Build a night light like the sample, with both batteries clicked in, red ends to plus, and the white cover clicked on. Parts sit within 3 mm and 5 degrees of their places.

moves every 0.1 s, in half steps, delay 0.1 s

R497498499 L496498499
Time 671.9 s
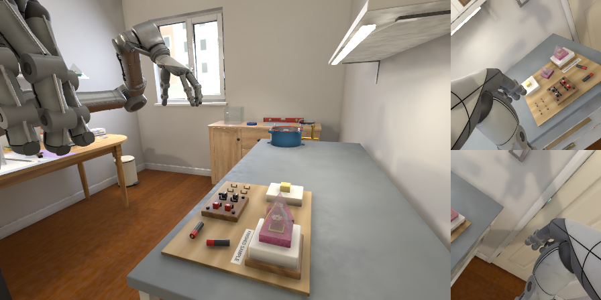C515 R456506295500600500591500458104t509490633i525612635m507613635r489613631e378480242 L462508425500600500409500542104t509510633i525388635m506387635r489387631e395504497

Li499500500m500502500
Li497500500m499521498r499511501
Li494500500m498547484r499545493
R496498499 Li493500500m500558458r500563468
Lm501542454r501554444
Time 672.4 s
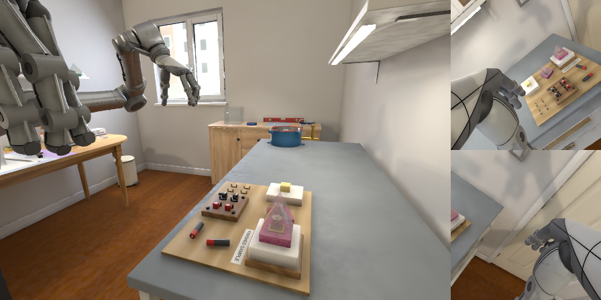C515 R456506295500600500591500458104t509490633i525612635m507613635r489613631e378480242 L462508425500600500409500542089t509510633i520388635m505423627r487417630e395504497

Li497500500m502518467r502525449
hold
Lm500502493
Lt500498501i500503501m500500495r500500498
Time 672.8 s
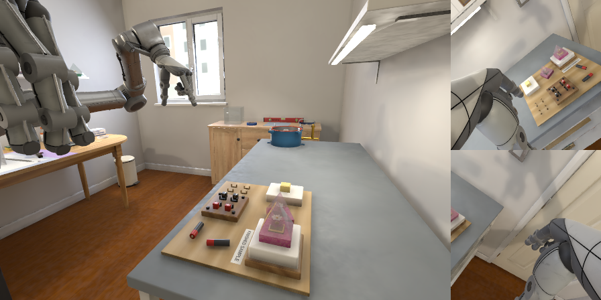C515 R456506295500600500591500458104t509490633i525612635m507613635r489613631e378480242 L462508425500600500409500542074t509510633i516388634m507453584r489456572e395504497

L497502499t501494501i500507501m500500496
L497510499t501491501i500510501
L497532499t502490500i500510500
L496558499t501493500i500510500
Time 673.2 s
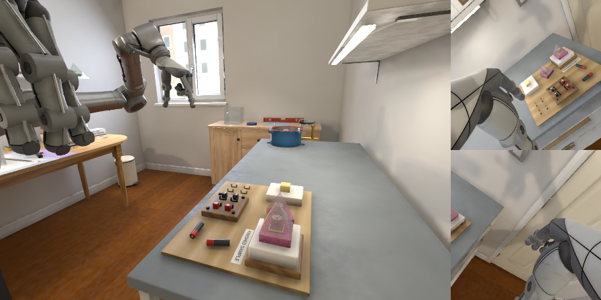C515 R456506295500600500591500458104t509490633i525612635m507613635r489613631e378480242 L462510425500600500409500542063t510504634i516397636m507453581r489456572e395505498

L498576494i500510500
L500584485t501498499i500511500
L506584465500498500500t501494500i500511500
L515582439t502491500i500511500
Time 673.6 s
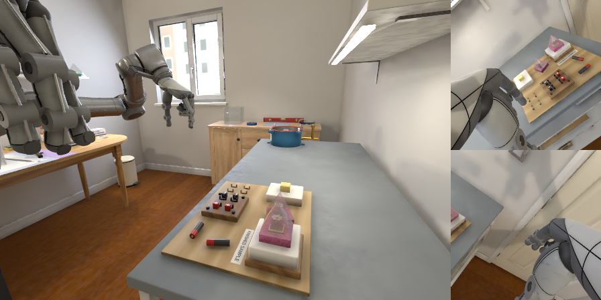C515 R456506295500600500591500458104t509490633i525612635m507613635r489613631e378480242 L463527423499600500409500542050t511497634i516410636m507453581r489456572e392514499

L519568419499496498500t502490500i500511500
L520550414499496498500t502490500i500511500e556440470
L520536416499496498500t502490500i500505500e571476459
L522526416499496498500t502491500i500506500e590550441
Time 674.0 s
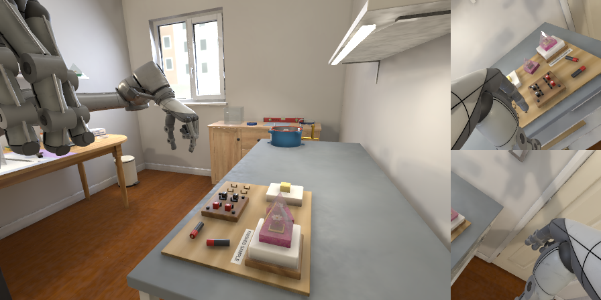C515 R456506295500600500591500458104t509490633i525612635m507613635r489613631e378480242 L467541406499600501408499540031t513485634i517424636m507453580r489456572e400506495

L525518411497496499500t501492500e598586426
L524526402497496499500t501491500
L523546399499496498500t500500499i500503500
L523556399499496496500t501487497i502515496m500500498r500500498
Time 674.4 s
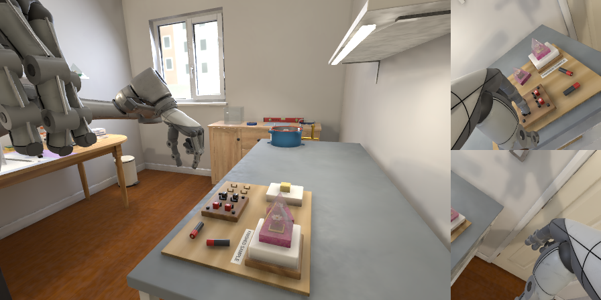C515 R457506295500600500591500458104t509490633i525612635m507613635r489613631e379480242 L473548387499600500407499537018t514475634i517428636m507453580r489456572e419519480

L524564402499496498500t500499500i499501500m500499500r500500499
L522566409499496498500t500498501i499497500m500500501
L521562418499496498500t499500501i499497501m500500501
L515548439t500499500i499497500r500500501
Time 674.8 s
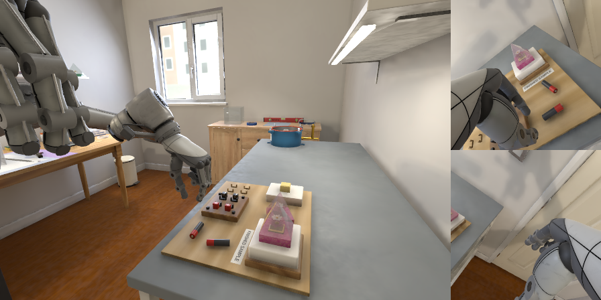C515 R456506295500600500591500458104t509490633i525612635m507613635r489613631e378480242 L479564364499600501406499534014t515472634i517430635m507453581r489456571e433538456

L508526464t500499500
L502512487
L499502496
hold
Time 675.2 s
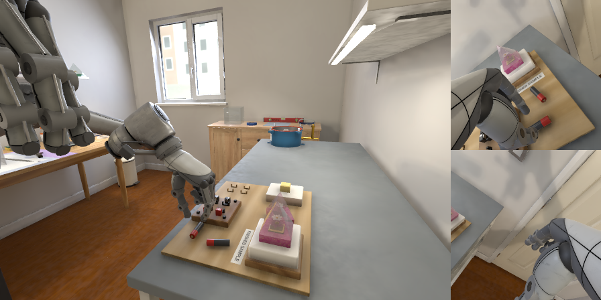C515 R456506295500600500591500458104t509490633i525612635m507613635r489613631e378480242 L480568359500600500406500533014t515471634i516429635m507453580r489456572e435541451

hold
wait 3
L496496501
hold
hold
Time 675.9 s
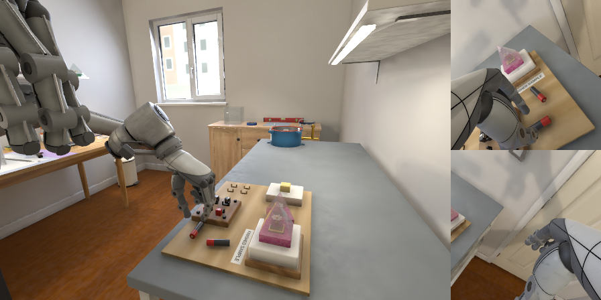C515 R456506295500600500591500458104t509490633i525612635m507613635r489613631e378480242 L480568359500600500406500533014t515471634i516429635m507453580r489456572e434542451

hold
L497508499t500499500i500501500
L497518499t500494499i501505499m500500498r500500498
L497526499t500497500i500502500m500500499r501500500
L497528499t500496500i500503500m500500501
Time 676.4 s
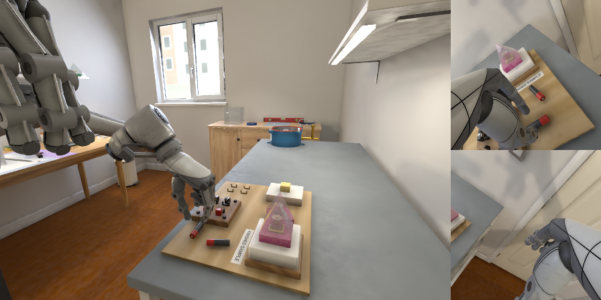C515 R456506295500600500591500458104t509490633i525612635m507613635r489613631e378480242 L480571359500600500406500533010t516468634i517432635m507453579r489456571e433544451

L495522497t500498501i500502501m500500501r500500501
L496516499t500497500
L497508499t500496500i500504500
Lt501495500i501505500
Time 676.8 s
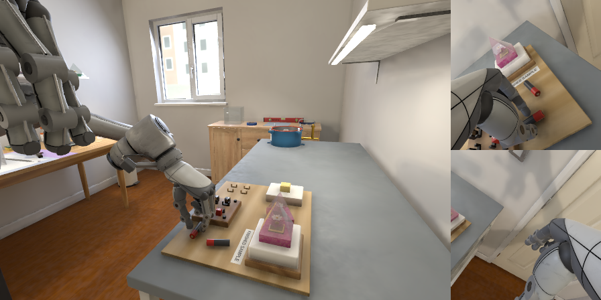C515 R456506295500600500591500458104t509490633i525612635m507613635r489613631e378480242 L480575359500600500406500533006t516465634i517434636m507453580r489456571e432546451

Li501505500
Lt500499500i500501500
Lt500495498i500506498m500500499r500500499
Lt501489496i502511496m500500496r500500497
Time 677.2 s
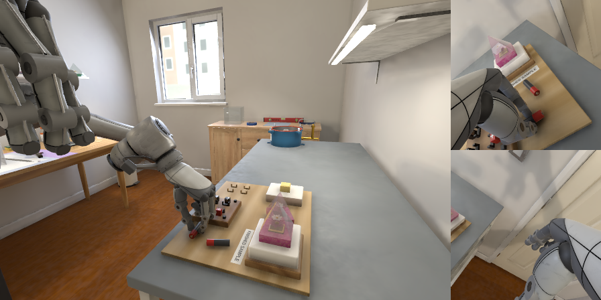C515 R456506295500600500591500458104t509490633i525612635m507613635r489613631e378480242 L480576359500600500406500533002t516463635i517436636m507453580r489456571e432546451

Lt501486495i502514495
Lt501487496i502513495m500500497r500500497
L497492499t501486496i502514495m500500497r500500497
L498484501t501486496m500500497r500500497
